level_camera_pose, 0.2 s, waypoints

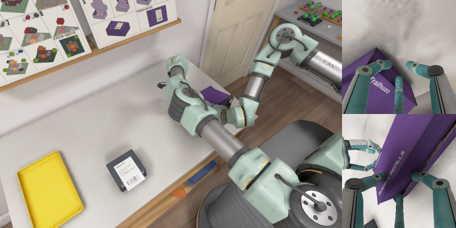R 171 722 529, -39 74 55, 42 67 -61, 62, tips 0 -40 146, 33 20 146, -33 21 147. L 64 754 666, 11 98 14, -57 -5 82, 37, tips 0 26 146, 23 -13 147, -23 -13 147. Base. Camera 1624, 2 80 59, 100 -2 0
R543680382461574555542567439062t500500500i500500500m500500500 L516688417511598514443495582037t500500500i500500500m500500500 B500500500

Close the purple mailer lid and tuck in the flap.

R543682382473587540550549428040t500509498i490493497m509493497 L516689416512598514443495582039i500493501m499500500
